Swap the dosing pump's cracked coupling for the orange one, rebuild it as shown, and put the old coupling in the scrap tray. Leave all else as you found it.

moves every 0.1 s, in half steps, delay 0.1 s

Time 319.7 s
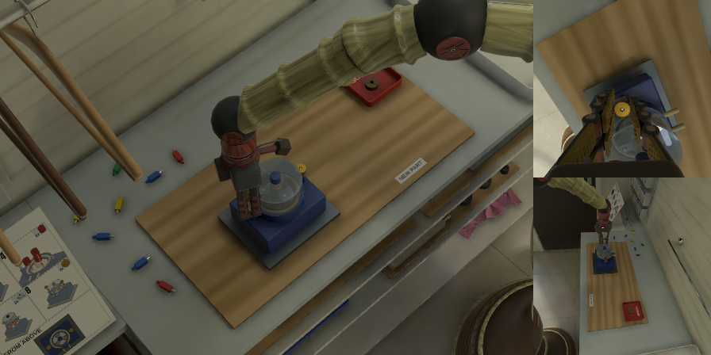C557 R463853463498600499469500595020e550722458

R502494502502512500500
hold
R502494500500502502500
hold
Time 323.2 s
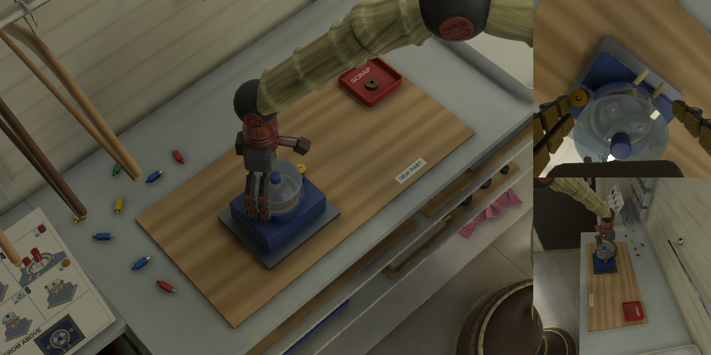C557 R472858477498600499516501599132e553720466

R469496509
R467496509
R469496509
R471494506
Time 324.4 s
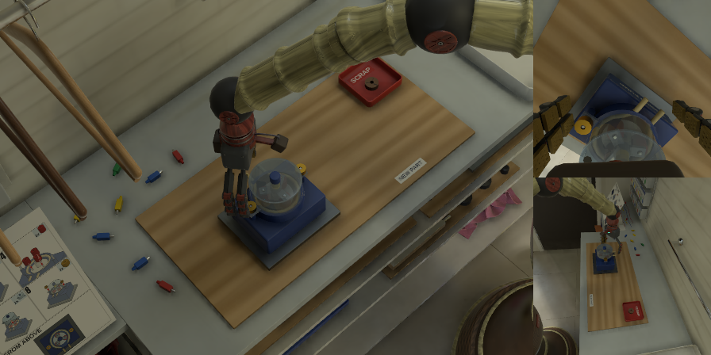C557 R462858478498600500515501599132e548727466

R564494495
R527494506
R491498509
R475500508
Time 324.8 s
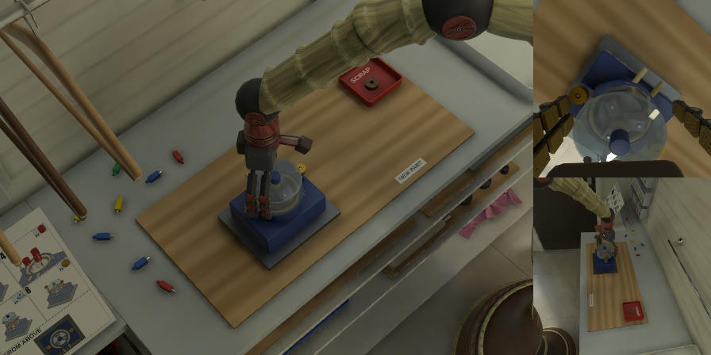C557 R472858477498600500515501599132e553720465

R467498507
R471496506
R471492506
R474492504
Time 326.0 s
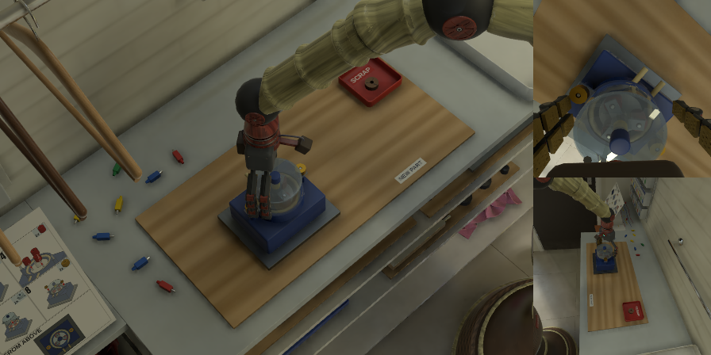C557 R472858477498600500515501599132e553720465

R469498507
R469494507
R473492506
R474494504
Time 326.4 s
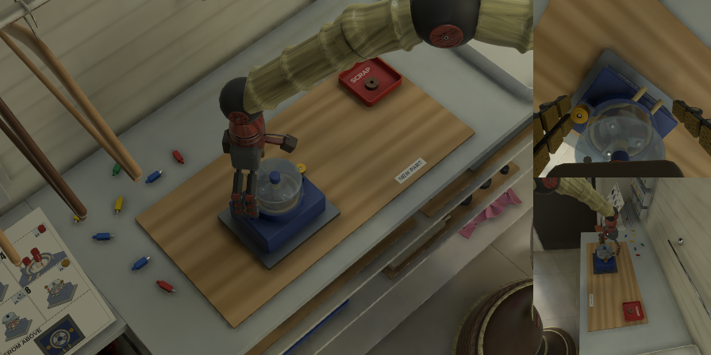C557 R465858478499600500515501599132e550724466

R480494499
R495496493
R538498486
R577496487
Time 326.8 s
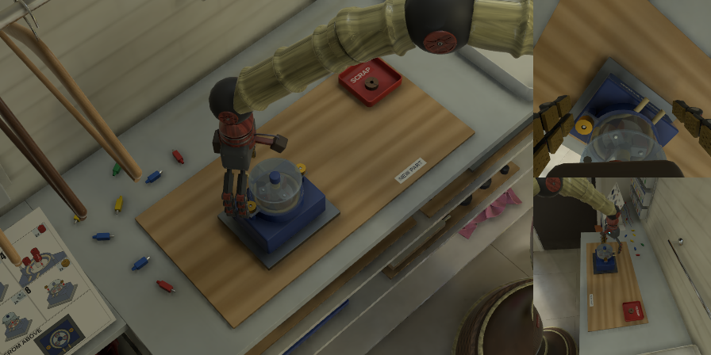C557 R462858477498600500515501599132e548727466

R564492497
R525494506
R491500509
R475502508
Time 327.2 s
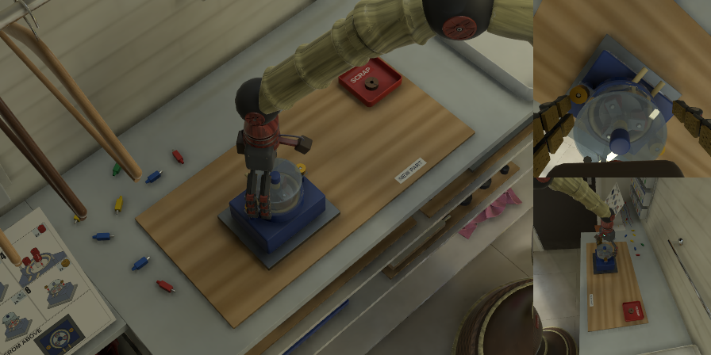C557 R472858477498600500515501599132e553720465

R469498507
R469494507
R473492506
R475492506
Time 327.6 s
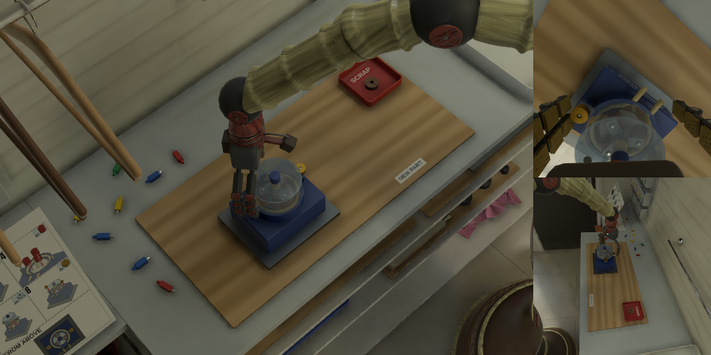C557 R465858478499600499515501599132e550725466

R484494504
hold
hold
hold
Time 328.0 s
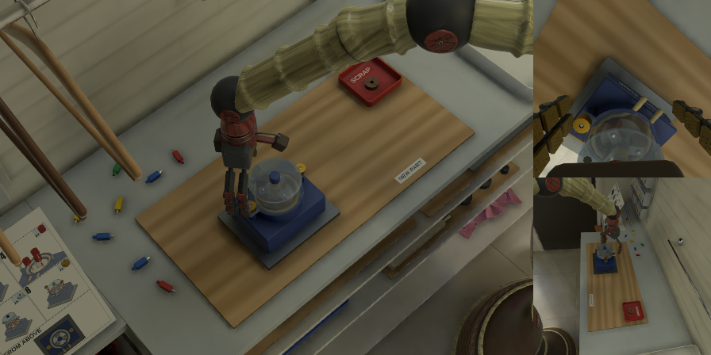C557 R462858478498600500515501599132e549727466

R498490488500486502460
R493484477500470502460
R493482469502464500460
R497484468502464500500
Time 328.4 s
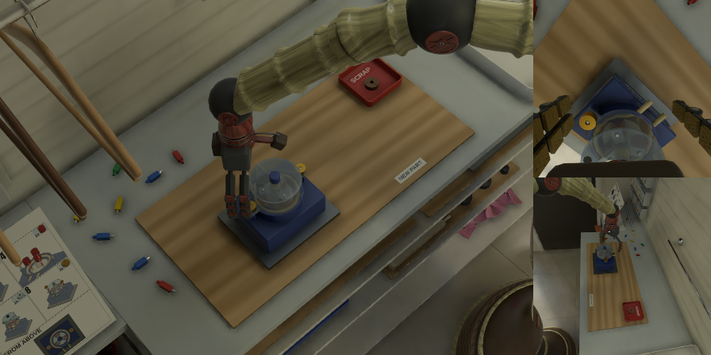C557 R460856476497600500501500600132e549727465

R499484466500464500500
R502482469500464500460
R506486471500464500460
R507490469500464500460
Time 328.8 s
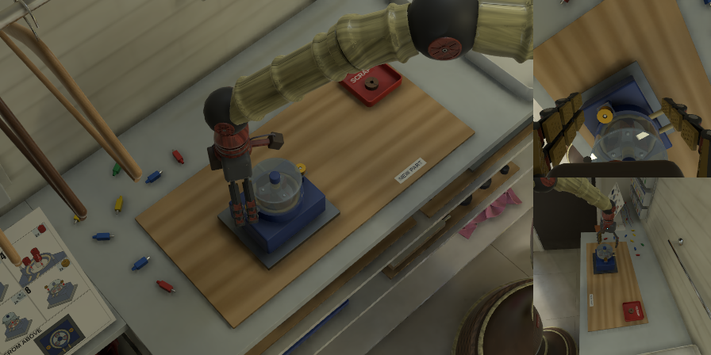C557 R460853469498600500474499597105e549725461

R510494470500464500460
R512494474500466500460
R514496486500480500460
R512496498500492500460
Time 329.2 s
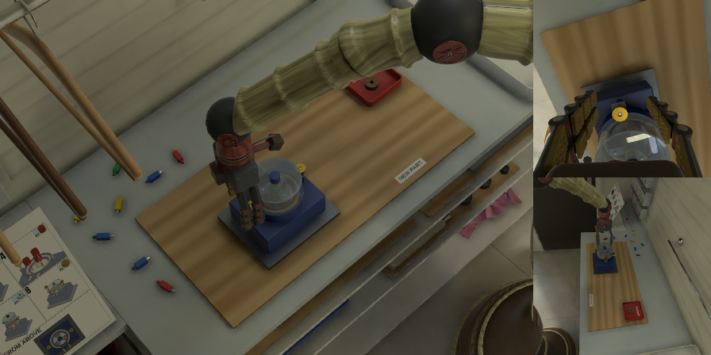C557 R461853463498600500451499587068e549723458

R511496504498500500460
R511496506498500500460
R509496503500500500468
hold
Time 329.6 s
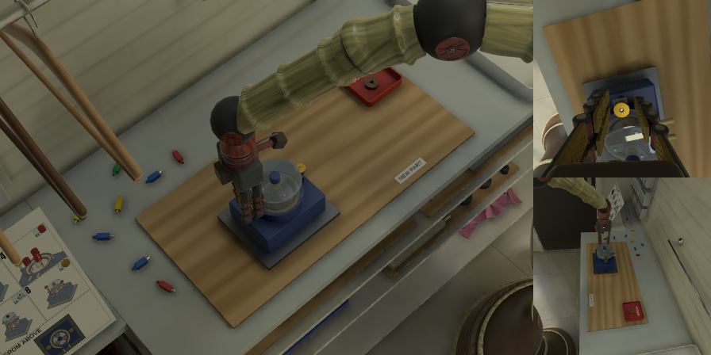C557 R463853464498600500450499586031e550722458

hold
hold
hold
hold
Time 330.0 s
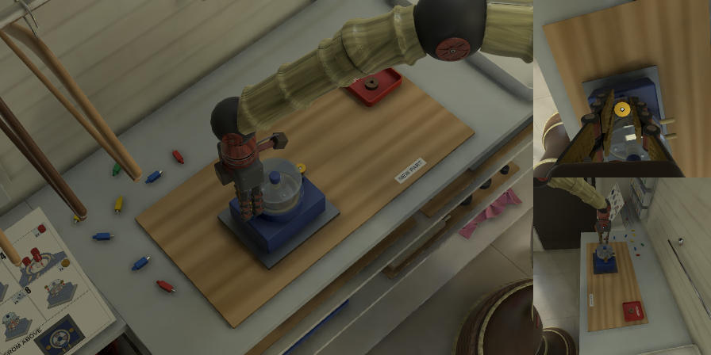C557 R463853463498600500450499587022e550722458

hold
R502494502500506500500
R502494502500510500500
R504496499500500500500
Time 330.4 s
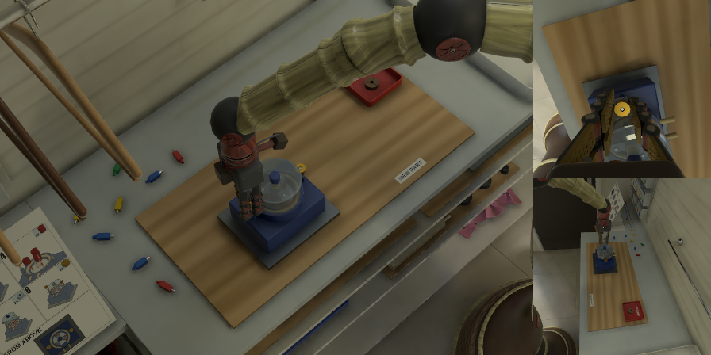C557 R463853463498600500452499588022e550722458

hold
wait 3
R504496501500500500510
R504496501500500500508
hold
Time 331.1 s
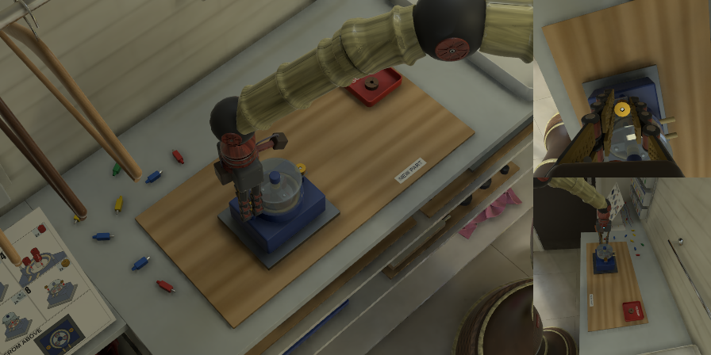C557 R463853463499600500451499587021e550722458

hold
hold
hold
hold
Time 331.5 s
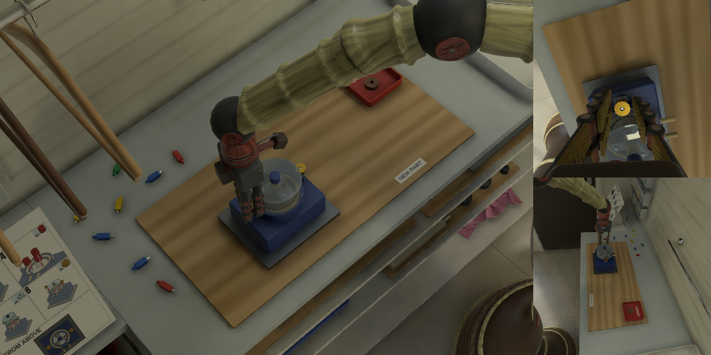C557 R463853464499600500451499587030e550722458

hold
R502466500500500502540
R504436499500500502540
R512412500500504500540
R531412504500512498540
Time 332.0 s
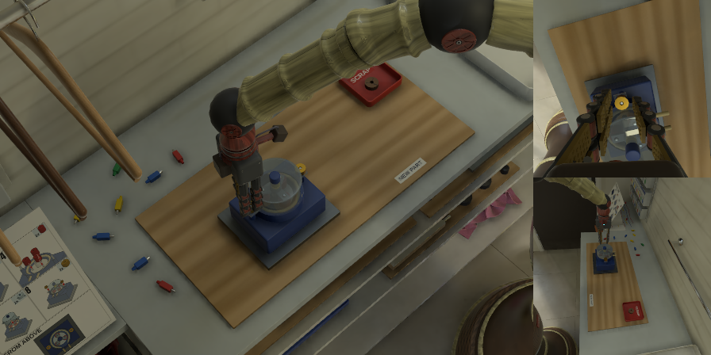C557 R463845463498600500451499587031e552718458

R554424508500524500540
R580442510500532500540
R595456512500536498540
R597458514500536498540
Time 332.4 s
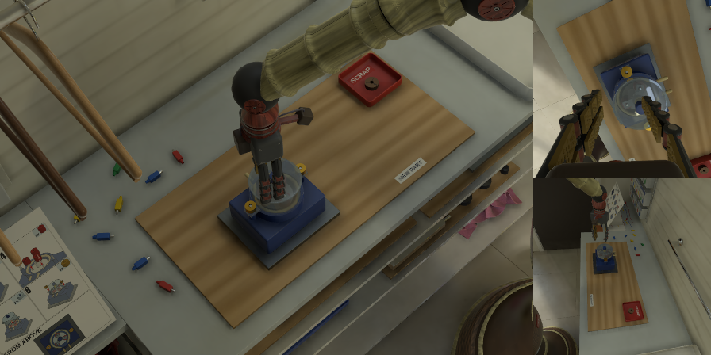C557 R476831465497600500468499595061e562702458

R599464514500538498540
R599466514498538498540
R597468514498536498540
R595472512500534498539
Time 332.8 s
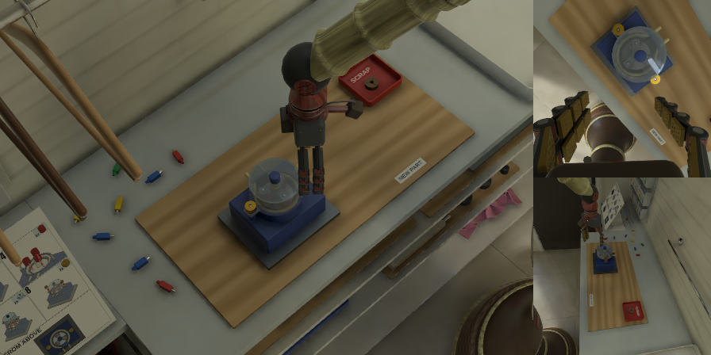C557 R497824468497600500495500600097e577688459

R580482510500530498500
R562490509500524498500
R535496505
R514498502
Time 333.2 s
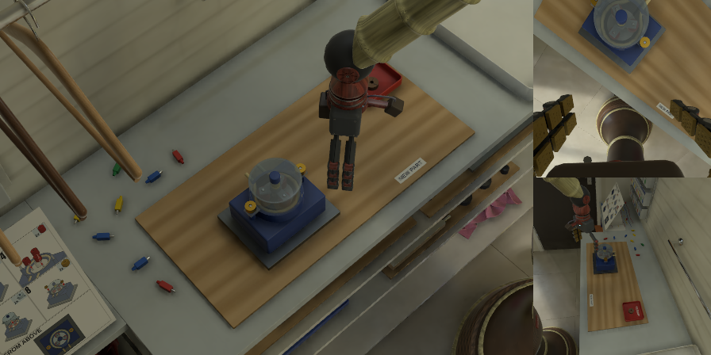C557 R512821469497600500515501599131e589680460

R502498500500500498500
R502496500
hold
hold
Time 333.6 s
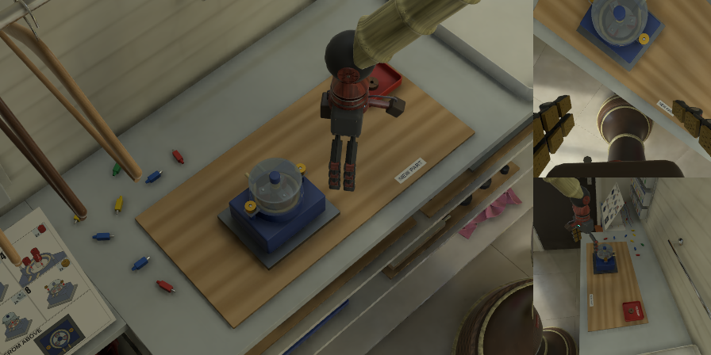C557 R512821469498600500516501599132e589680460

hold
hold
hold
hold
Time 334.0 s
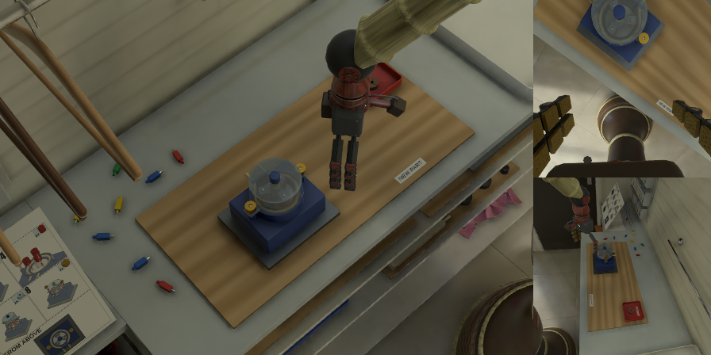C557 R512821469498600500515501599132e589680460

hold
hold
hold
hold
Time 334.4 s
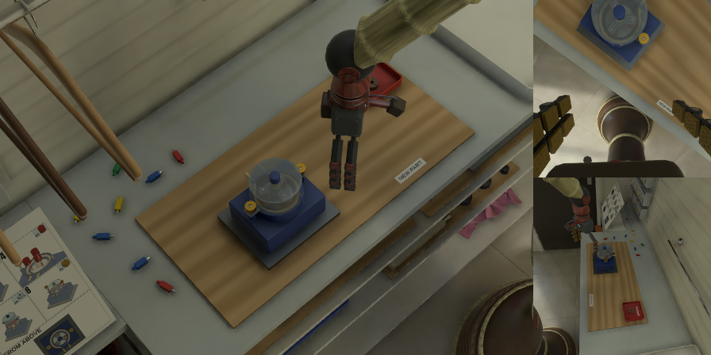C557 R512821469498600500515501599132e589680460

hold
hold
hold
hold
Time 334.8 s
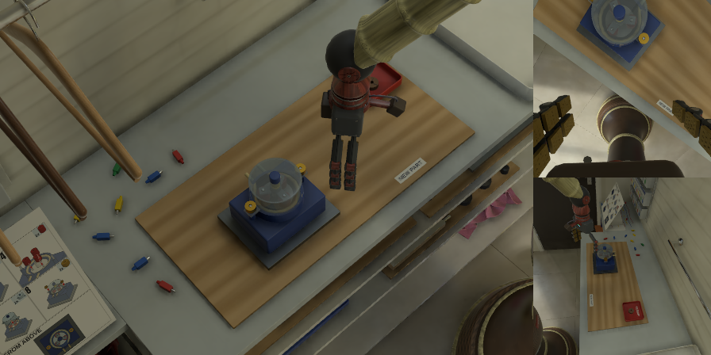C557 R512821469498600500515501599132e589680460

done
